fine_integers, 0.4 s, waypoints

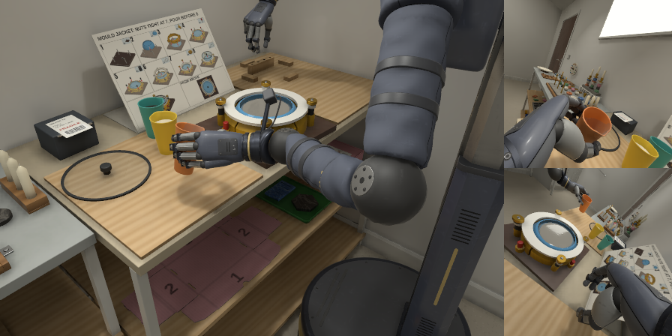R 600 -268 973, 0 0 -100, 14 99 0, 40, tips 14 19 124, 24 74 125, 6 75 125, -10 40 66, -21 39 60. L 469 309 945, 89 -25 -38, -37 -88 -31, 49, tips 15 -16 124, 21 -81 125, 4 -79 125, -13 -77 122, -28 -76 109. Base. Camera -28 913 1396, 41 -72 -56, -87 -49 -1
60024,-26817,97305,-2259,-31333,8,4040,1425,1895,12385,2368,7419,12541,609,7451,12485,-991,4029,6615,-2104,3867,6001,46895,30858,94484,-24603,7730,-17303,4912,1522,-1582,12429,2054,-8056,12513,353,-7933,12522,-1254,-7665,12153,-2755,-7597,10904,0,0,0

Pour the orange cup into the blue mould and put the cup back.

60016,-26834,97312,-2259,-31334,13,4099,1398,1883,12385,2364,7413,12542,605,7463,12484,-995,4035,6611,-2076,3860,6007,46447,40347,92451,-26189,5210,-18435,3399,1568,-3001,12227,2076,-7214,12450,363,-7575,12442,-1245,-7542,12135,-2748,-7582,10904,0,0,1
